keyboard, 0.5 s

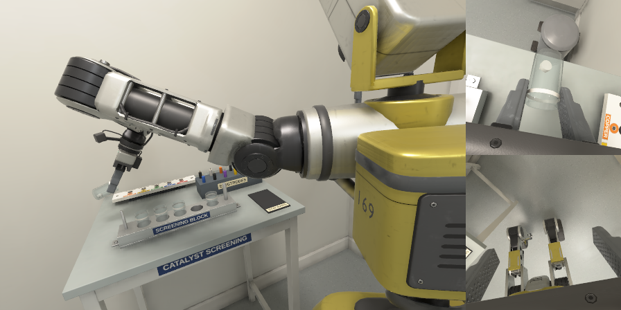R 434 67 637, 0 100 0, 99 0 -17, 110. L -397 224 588, -51 83 -24, -42 0 91, 35. Base. Camera 346, -3 27 96, 99 11 0

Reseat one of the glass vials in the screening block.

L> d4 f73 w3 k6 e2 j13 x8
